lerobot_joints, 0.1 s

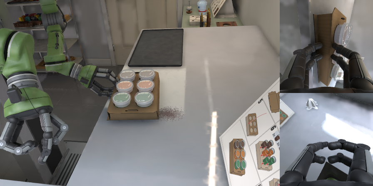R joints 36 -31 50 94 138 85 -92, 409 -528 181, 36 -61 -71, -87 -50 0, 0, tips 0 0 147, 18 11 108, -18 11 108, -18 -11 108. L joints -66 -19 19 83 95 82 64, 410 -36 34, 87 8 -49, 49 5 87, 23, tips 18 21 147, 18 -18 146, -18 -18 146, -18 21 147. Torso joints 826. Base. Camera 702 -804 545, -19 80 -56, 98 17 -9
{"right_j1.pos": 36.3, "right_j2.pos": -30.6, "right_j3.pos": 49.9, "right_j4.pos": 94.1, "right_j5.pos": 138.0, "right_j6.pos": 85.3, "right_j7.pos": -91.9, "right_grip.pos": 0, "right_thumb_x.pos": 0.4, "right_thumb_y.pos": 0.0, "right_thumb_z.pos": 146.5, "right_index_x.pos": 18.4, "right_index_y.pos": 11.2, "right_index_z.pos": 108.4, "right_middle_x.pos": -18.4, "right_middle_y.pos": 11.2, "right_middle_z.pos": 108.2, "right_ring_x.pos": -18.4, "right_ring_y.pos": -11.3, "right_ring_z.pos": 108.3, "left_j1.pos": -65.8, "left_j2.pos": -19.3, "left_j3.pos": 18.8, "left_j4.pos": 82.9, "left_j5.pos": 95.2, "left_j6.pos": 82.4, "left_j7.pos": 63.8, "left_grip.pos": 18, "left_thumb_x.pos": 18.4, "left_thumb_y.pos": 21.1, "left_thumb_z.pos": 147.4, "left_index_x.pos": 18.4, "left_index_y.pos": -18.2, "left_index_z.pos": 146.1, "left_middle_x.pos": -18.4, "left_middle_y.pos": -18.2, "left_middle_z.pos": 146.4, "left_ring_x.pos": -18.4, "left_ring_y.pos": 21.1, "left_ring_z.pos": 147.0, "t1.pos": 825.7, "forward.pos": 0.0, "left.pos": 0.0, "turn_left.pos": 0.0}

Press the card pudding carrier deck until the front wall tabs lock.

{"right_j1.pos": 36.3, "right_j2.pos": -30.5, "right_j3.pos": 50.0, "right_j4.pos": 94.1, "right_j5.pos": 138.0, "right_j6.pos": 85.4, "right_j7.pos": -92.0, "right_grip.pos": 0, "right_thumb_x.pos": 0.5, "right_thumb_y.pos": -0.1, "right_thumb_z.pos": 146.6, "right_index_x.pos": 18.4, "right_index_y.pos": 11.4, "right_index_z.pos": 108.6, "right_middle_x.pos": -18.4, "right_middle_y.pos": 11.3, "right_middle_z.pos": 108.4, "right_ring_x.pos": -18.4, "right_ring_y.pos": -11.4, "right_ring_z.pos": 108.2, "left_j1.pos": -65.8, "left_j2.pos": -19.7, "left_j3.pos": 19.0, "left_j4.pos": 83.3, "left_j5.pos": 95.6, "left_j6.pos": 82.6, "left_j7.pos": 63.3, "left_grip.pos": 16, "left_thumb_x.pos": 18.3, "left_thumb_y.pos": 17.5, "left_thumb_z.pos": 146.2, "left_index_x.pos": 18.4, "left_index_y.pos": -18.4, "left_index_z.pos": 146.8, "left_middle_x.pos": -18.4, "left_middle_y.pos": -18.1, "left_middle_z.pos": 146.5, "left_ring_x.pos": -18.4, "left_ring_y.pos": 17.6, "left_ring_z.pos": 145.9, "t1.pos": 825.4, "forward.pos": 0.1, "left.pos": 0.0, "turn_left.pos": 0.0}
